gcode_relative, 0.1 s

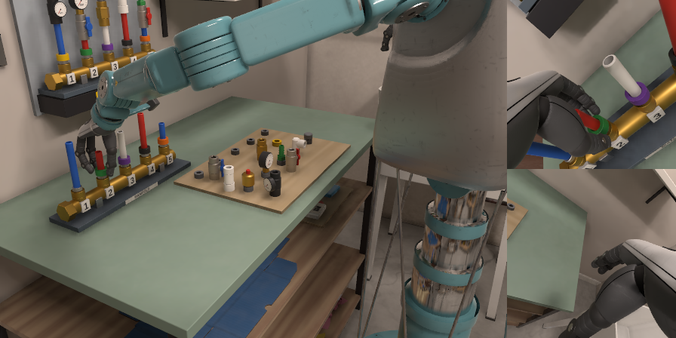R 378 -293 261, 0 0 -100, 100 0 0, 96, tips 15 -12 123, 21 106 124, 4 106 125. L 541 559 91, 1 0 -100, -94 -34 -1, 31, tips 15 -23 125, 21 -69 126, 4 -69 126. Base. Camera -410 901 529, 70 -57 -42, -64 -77 -1

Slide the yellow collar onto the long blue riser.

T2 G91 G1 X0.0 Y0.0 Z0.0 A0.0 B0.0 C0.0 S36.9
